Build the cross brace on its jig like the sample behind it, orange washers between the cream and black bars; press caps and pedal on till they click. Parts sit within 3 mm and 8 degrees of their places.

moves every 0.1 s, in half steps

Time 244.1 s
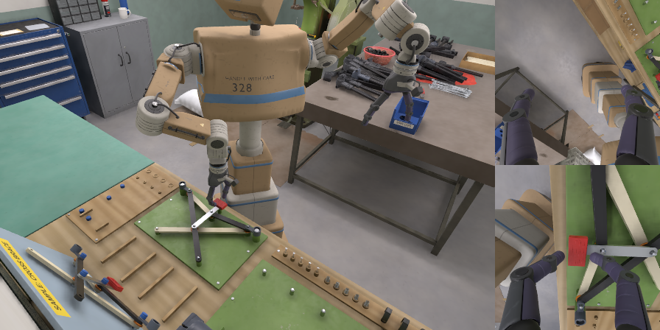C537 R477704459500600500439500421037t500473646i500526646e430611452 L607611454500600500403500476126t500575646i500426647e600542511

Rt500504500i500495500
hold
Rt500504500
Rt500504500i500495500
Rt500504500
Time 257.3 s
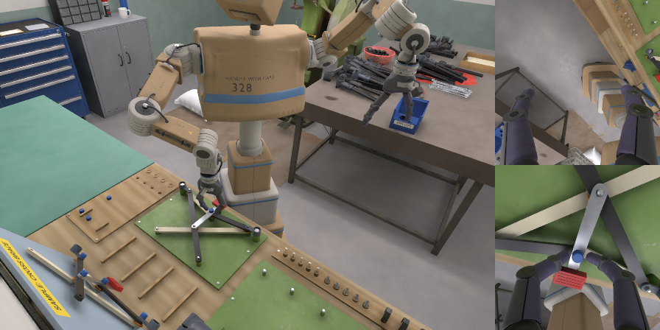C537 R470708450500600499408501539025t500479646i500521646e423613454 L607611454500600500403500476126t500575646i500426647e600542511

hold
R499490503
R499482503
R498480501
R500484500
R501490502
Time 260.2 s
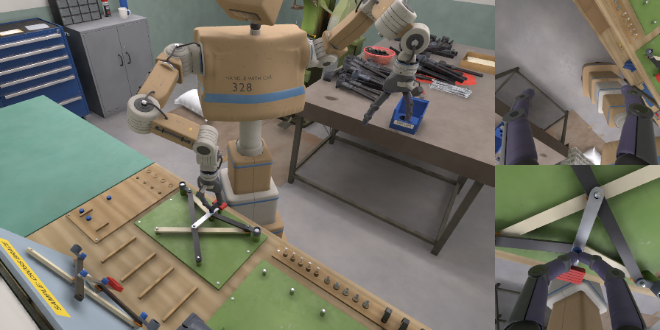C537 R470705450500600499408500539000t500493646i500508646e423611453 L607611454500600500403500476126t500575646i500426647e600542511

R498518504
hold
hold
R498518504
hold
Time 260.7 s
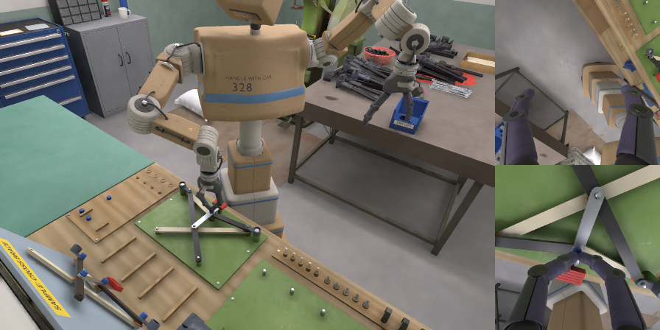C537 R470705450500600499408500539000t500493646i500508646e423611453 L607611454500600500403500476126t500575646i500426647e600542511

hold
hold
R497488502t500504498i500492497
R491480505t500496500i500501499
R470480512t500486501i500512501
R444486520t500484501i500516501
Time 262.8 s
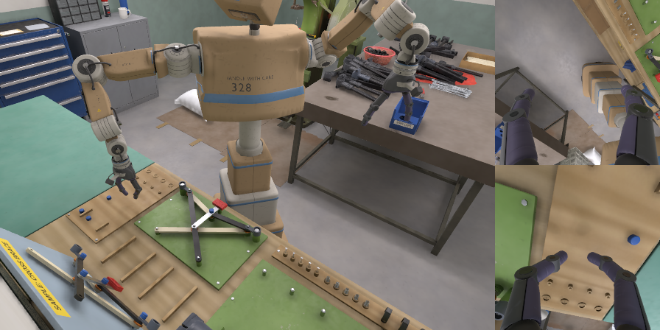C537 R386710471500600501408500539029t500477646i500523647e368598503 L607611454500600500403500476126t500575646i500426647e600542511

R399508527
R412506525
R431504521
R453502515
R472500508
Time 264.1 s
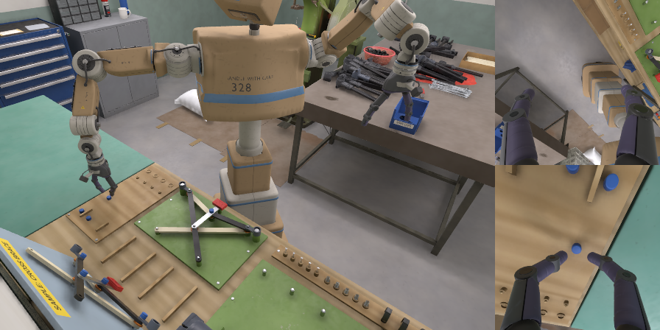C537 R363712476500600500408500539029t500477646i500523647e367596508 L607611454500600500403500476126t500575646i500426647e600542511

hold
hold
hold
R503508501
R504518500
R504522500
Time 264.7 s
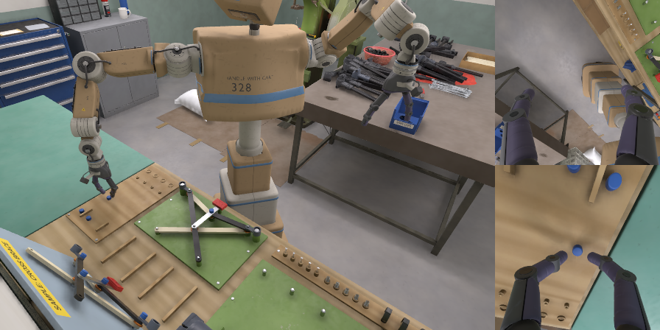C537 R363715476500600500408500539029t500477646i500523647e368597506 L607611454500600500403500476126t500575646i500426647e600542511

R501520502
R501516502
R501508502
R501502502
hold
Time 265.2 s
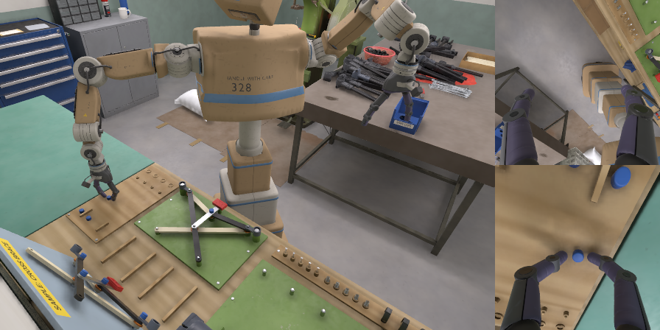C537 R363719476500600500408500539029t500477646i500523647e368600503 L607611454500600500403500476126t500575646i500426647e600542511

hold
hold
Rt500506500i500495500
hold
Rt500506500i500495500
Rt500506500i500495500
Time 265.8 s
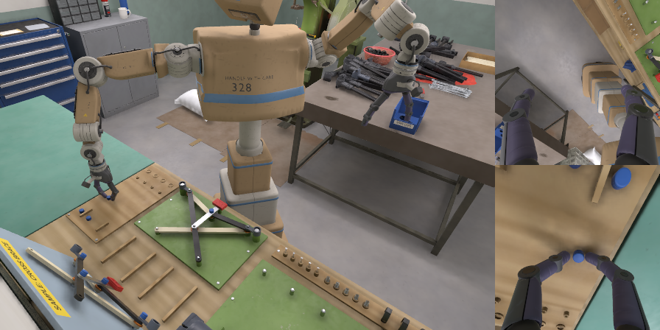C537 R363719475501600500408500539021t500481646i500518647e368600503 L607611454500600500403500476126t500575646i500426647e600542511

Rt500506500i500495500
Rt500506500i500495500
Rt500503499i500498499
Rt500506497i500493497
Rt500507497i500491496
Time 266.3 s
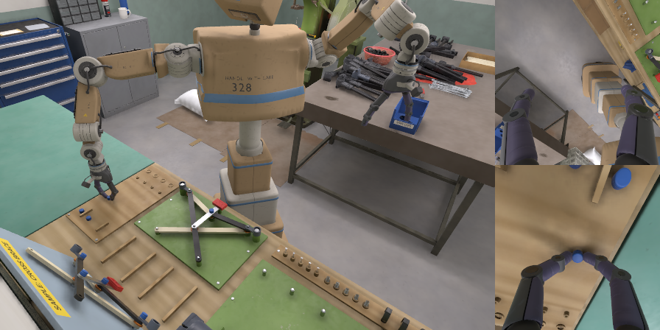C537 R363719475501600500408501539014t500485646i500515647e368600503 L607611454500600500403500476126t500575646i500426647e600542511

hold
R502494503
R504484502
R521476492t500505498i500493498
R545476482t500504499i500495499
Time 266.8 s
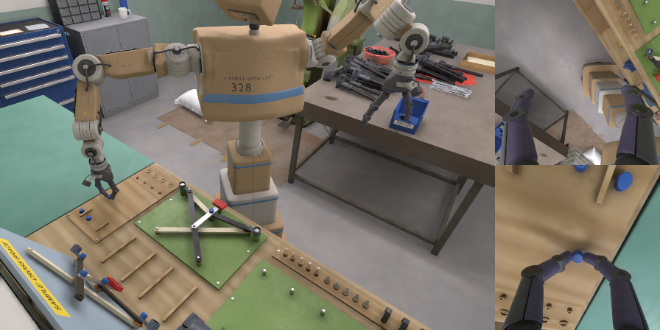C537 R366716474500600500408500539014t500485646i500515647e368598504 L607611454500600500403500476126t500575646i500426647e600542511

R569478472
R588482460500502500500i500494498
R598484457
R599486456
R602486456
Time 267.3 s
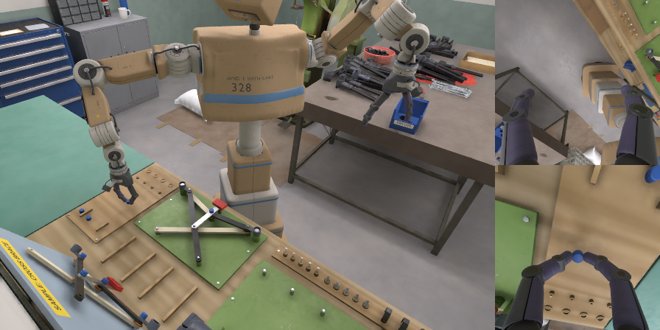C537 R390712463500600500408500540014t500485646i500516647e370601497 L607611454500600500403500476126t500575646i500426647e600542511

R602486456
R603486458
R604484455
R604484455e555516422
R600486457
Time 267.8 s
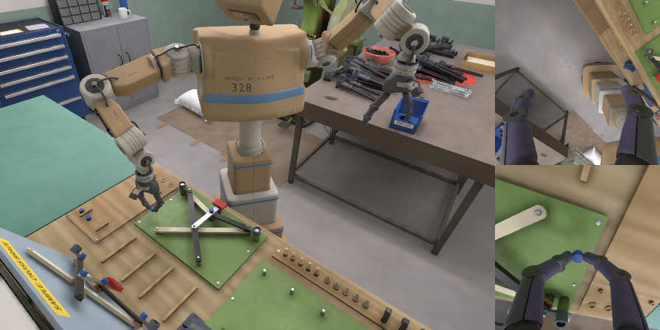C537 R417709450500600500408500540014t500485646i500516647e381607480 L607611454500600500403500476126t500575646i500426647e600542511

R601484455
R600486457
R602484456
R600486457
R593486460498500501500
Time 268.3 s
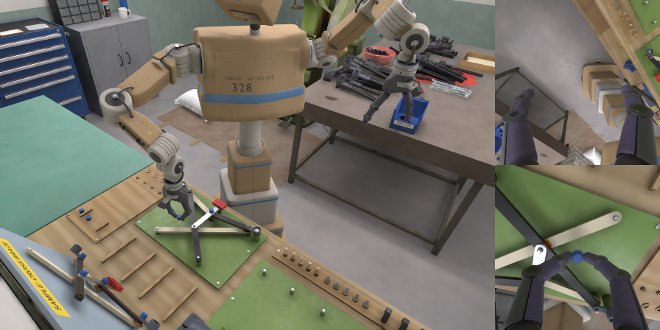C537 R444706438500600500408500540014t500485646i500516647e401610462 L607611454500600500403500476126t500575646i500426647e600542511

R581488467
R558490476
R539492483
R519494493
R507496500
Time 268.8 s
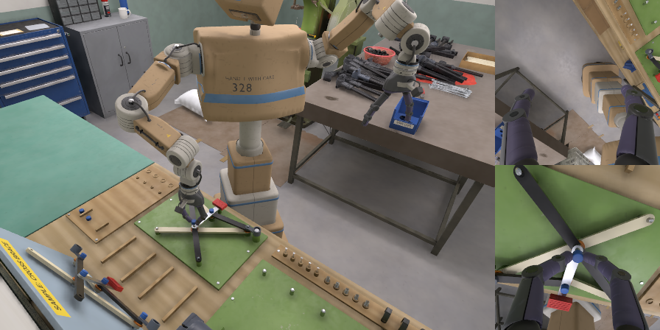C537 R456704433500600500408500540014t500485646i500516647e414611456 L607611454500600500403500476126t500575646i500426647e600542511

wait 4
R499498503
hold
hold
hold
R499498503
R499502503
R499506503
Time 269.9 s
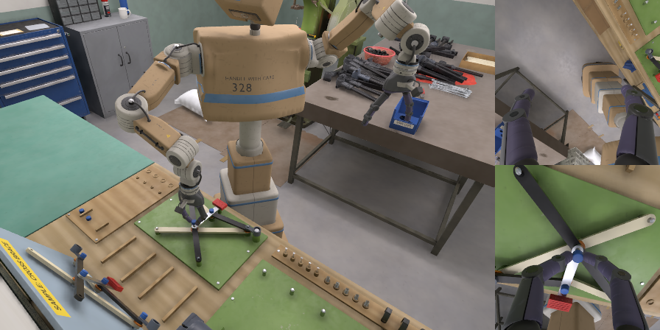C537 R456705433500600500408500540014t500485646i500516647e414611456 L607611454500600500403500476126t500575646i500426647e600542511

R499506503
R498504501
R499502503
R501500502
R501500502
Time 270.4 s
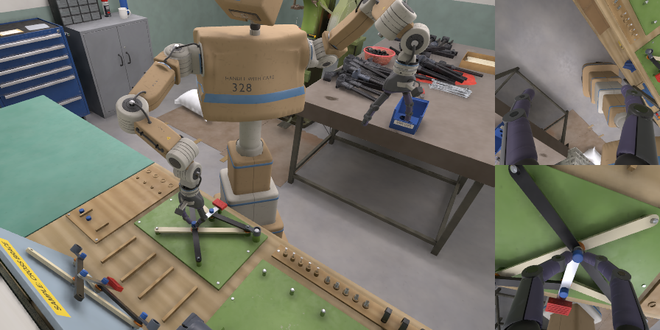C537 R456707433500600500408500540014t500485646i500516647e415612456 L607611454500600500403500476126t500575646i500426647e600542511

R499502503
R500502504
R499502503
hold
R501500502
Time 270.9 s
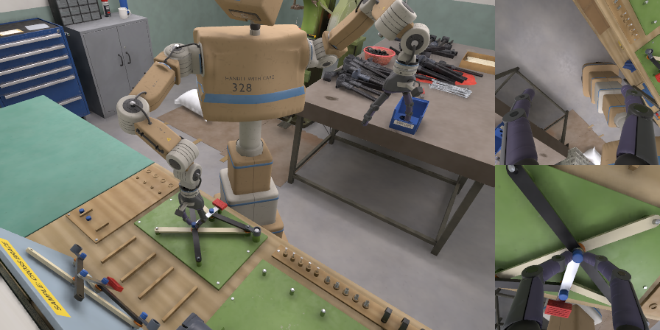C537 R456708433500600500408500540014t500485647i500515647e415613456 L607611454500600500403500476126t500575646i500426647e600542511

hold
hold
R499498503
hold
Rt500502499i500497499
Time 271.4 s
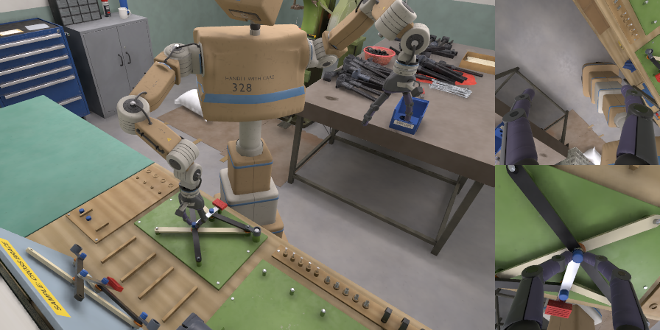C537 R456708433500600500408500540014t500485646i500516647e415613456 L607611454500600500403500476126t500575646i500426647e600542511

Rt500501500i500499500
Rt500498500i500502500
Rt500496500i500504500
Rt500493500i500506500
Ri500504500
Rt500497500i500502500
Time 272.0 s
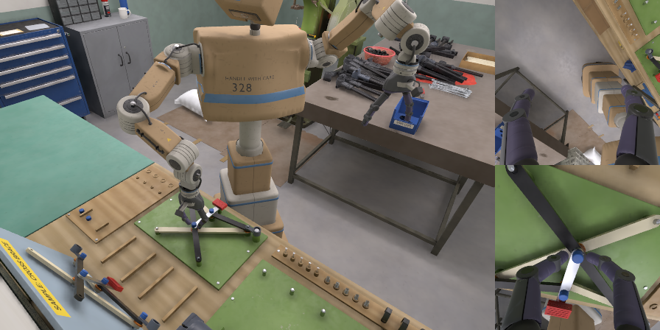C537 R456708433500600500408500540027t500478647i500521647e415613456 L607611454500600500403500476126t500575646i500426647e600542511

hold
R499492503
R499484503t500501500
R499480503
R502482503
R501486502
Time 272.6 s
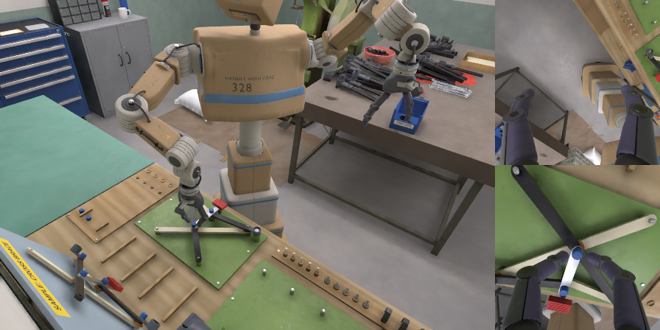C537 R456705433500600500408500540026t500479647i500521647e414611456 L607611454500600500403500476126t500575646i500426647e600542511

hold
hold
hold
Rt500506500i500494500
hold
Rt500507500i500494500
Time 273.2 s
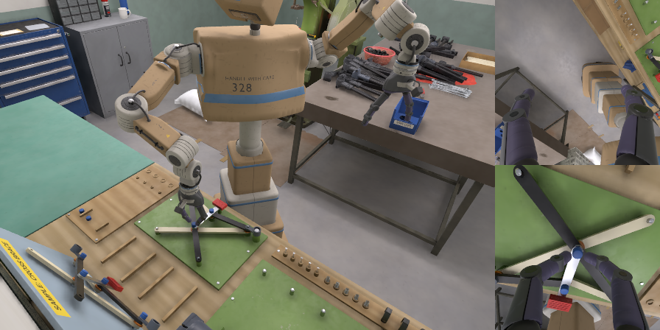C537 R456704433500600500408500540016t500484647i500517647e414611456 L607611454500600500403500476126t500575646i500426647e600542511

Rt500506500i500494500
Rt500506500i500494500
Rt500506500i500494500
Rt500506499i500494499
R499500503t500505499i500494499
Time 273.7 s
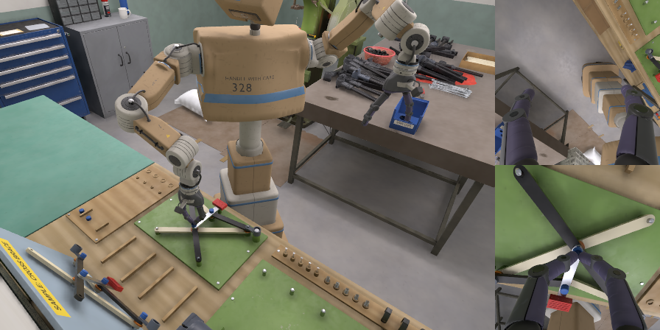C537 R456704433500600500408500540000t500493646i500509647e414611456 L607611454500600500403500476126t500575646i500426647e600542511

R499506503t500502499i500498499
R499510503t500505498i500493497
R500514504t500506497i500492496
R499516503i500492497
R498516504
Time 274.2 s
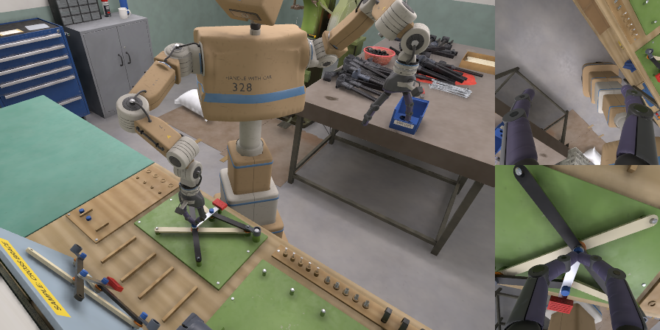C537 R456705432500600499408500540000t500494646i500506644e415612456 L607611454500600500403500476126t500575646i500426647e600542511

R496518505
hold
R496518505
Ri500495500
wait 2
R494520506
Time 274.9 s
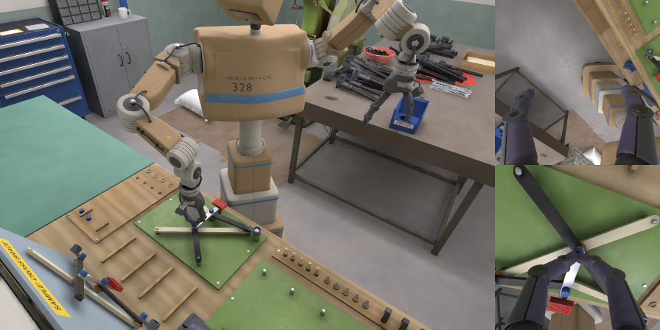C537 R456706432500600499408500540000t500494645i500505643e415612456 L607611454500600500403500476126t500575646i500426647e600542511

R494522506
R495524508
R494526506
hold
R495526508
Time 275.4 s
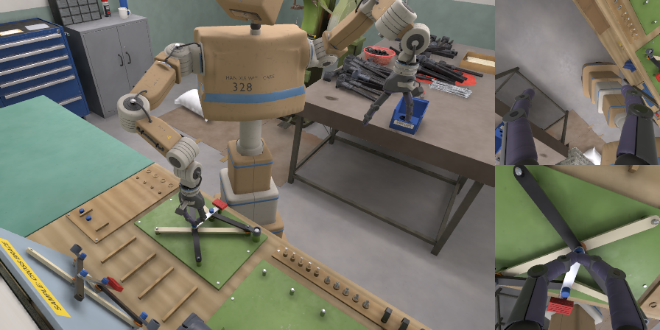C537 R456706432500600499408501540000t500494645i500505643e415612456 L607611454500600500403500476126t500575646i500426647e600542511

hold
R494528506
hold
hold
R495526508
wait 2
